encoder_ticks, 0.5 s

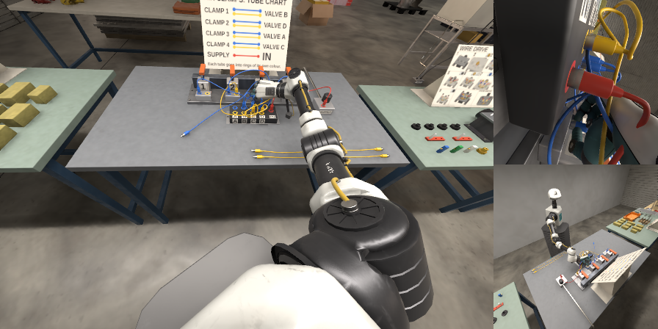R joints 48 47 52 92 -58 -133, 663 -560 52, 87 -26 -43, 31 95 5, 1, tips 14 35 106, 18 57 109, 7 45 63, -10 43 56, -22 42 51. Torso joints 266. Base. Camera 100 -50 504, 44 -38 -82, -59 -80 6
2592,2580,2645,3100,1393,535,1,14,35,106,18,57,109,7,45,63,-10,43,56,-22,42,51,266,0,0,2048

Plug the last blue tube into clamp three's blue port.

2591,2578,2636,3105,1394,521,0,20,55,94,23,37,94,7,45,63,-10,44,55,-22,42,50,266,0,0,2048
